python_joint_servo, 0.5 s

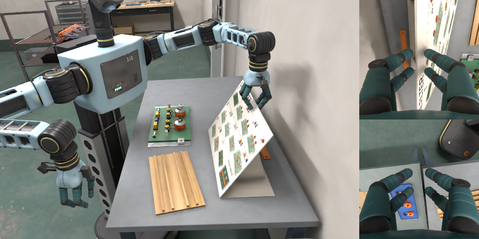R joints 96 108 -99 133 -93 89 87, 301 -402 150, 0 0 -100, -46 89 1, 19, tips 19 -18 131, 19 17 131, -19 18 131, -19 -18 131. L joints 107 26 -103 63 -74 92 -111, 584 179 258, 0 0 -100, -83 -56 0, 17, tips 19 16 131, 19 -17 131, -19 -17 131, -19 17 131. Torso joints 751. Base. Camera 847 -637 713, -51 68 -53, 82 57 -6
right.servo_j([1.678, 1.888, -1.725, 2.324, -1.628, 1.554, 1.527])
right.gripper.move(0.019)
right.move_thumb(0.019, -0.018, 0.131)
right.move_index(0.019, 0.017, 0.131)
right.move_middle(-0.019, 0.018, 0.131)
right.move_ring(-0.019, -0.018, 0.131)
left.servo_j([1.871, 0.457, -1.797, 1.093, -1.290, 1.614, -1.931])
left.gripper.move(0.017)
left.move_thumb(0.019, 0.016, 0.131)
left.move_index(0.019, -0.017, 0.131)
left.move_middle(-0.019, -0.017, 0.131)
left.move_ring(-0.019, 0.017, 0.131)
torso.move(0.751)
base.move(0.000, 0.000, 0.000)

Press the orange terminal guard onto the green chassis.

right.servo_j([1.678, 1.887, -1.725, 2.324, -1.628, 1.554, 1.527])
right.move_thumb(0.019, -0.017, 0.131)
right.move_index(0.019, 0.018, 0.131)
right.move_middle(-0.019, 0.017, 0.131)
left.servo_j([1.870, 0.456, -1.797, 1.091, -1.290, 1.614, -1.932])
left.gripper.move(0.005)
left.move_thumb(0.019, 0.012, 0.131)
left.move_index(0.019, -0.008, 0.131)
left.move_middle(-0.019, -0.008, 0.131)
left.move_ring(-0.019, 0.008, 0.131)
